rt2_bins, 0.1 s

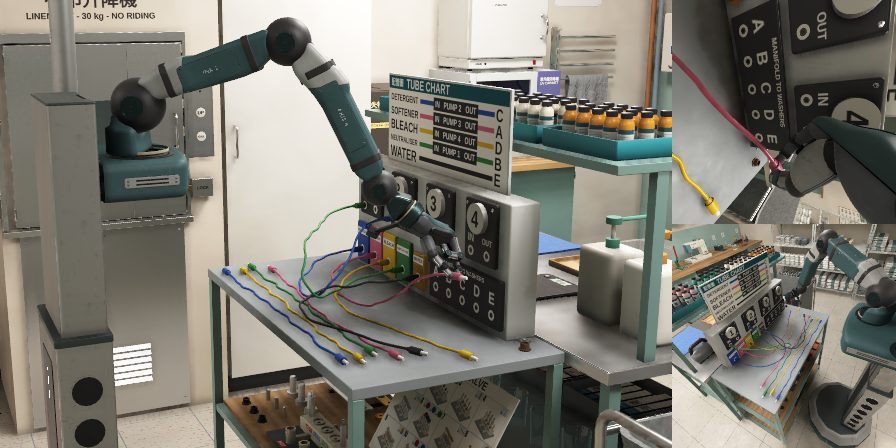R 637 -326 155, 11 -62 -78, 97 23 -4, 2, tips 15 36 124, 19 60 125, 7 45 62. Camera -388 -2023 707, 40 89 -22, 91 -41 0

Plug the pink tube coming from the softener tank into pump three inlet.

0 123 144 135 120 139 147 255 128 128 128 128 128 128 128 128 128
